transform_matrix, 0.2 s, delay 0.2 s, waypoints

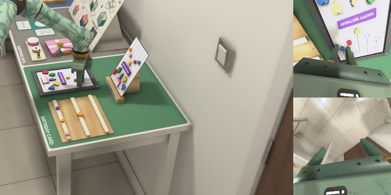R 537 -356 1045, 0 0 -100, 0 100 0, 110. L 307 655 839, 1 -1 -100, 0 100 -1, 23. Base. Camera 675 -858 1941, -5 80 -60, 99 14 10
right matrix: -1.000 0.001 0.000 0.537 0.001 1.000 0.001 -0.356 0.000 0.001 -1.000 1.045; gripper: 0.110
left matrix: -1.000 0.003 0.008 0.307 0.003 1.000 -0.007 0.655 -0.008 -0.007 -1.000 0.839; gripper: 0.023
base: 0.000 0.000 0.000

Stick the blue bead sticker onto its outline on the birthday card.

right matrix: -1.000 0.001 0.000 0.538 0.001 1.000 0.000 -0.355 0.000 0.000 -1.000 1.045
left matrix: -1.000 -0.002 0.004 0.307 -0.002 1.000 -0.005 0.656 -0.004 -0.005 -1.000 0.842; gripper: 0.019
base: 0.000 0.000 -0.001
